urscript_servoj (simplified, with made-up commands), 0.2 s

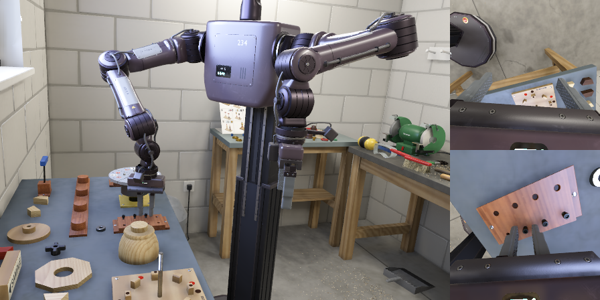R joints 73 29 -117 94 -56 -17 -63, 391 -120 37, 0 0 -100, 60 -80 0, 22. L joints 120 68 -133 105 -73 6 66, 439 381 252, 0 0 -100, 84 54 0, 110. Torso joints 914. Base. Camera 1192 745 552, -79 -56 -25, -59 80 7
right: servoj([1.2823, 0.5041, -2.0451, 1.6465, -0.9699, -0.2945, -1.0978])
right: rq_move(203)
left: servoj([2.0982, 1.1934, -2.3147, 1.8330, -1.2800, 0.1096, 1.1578])
left: rq_move(0)
set_torso([0.914])
set_base([0.000, 0.000, 0.0000])

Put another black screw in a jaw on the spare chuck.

right: servoj([1.2767, 0.5002, -2.0474, 1.6387, -0.9634, -0.2967, -1.1021])
set_base([0.000, 0.000, 0.0002])
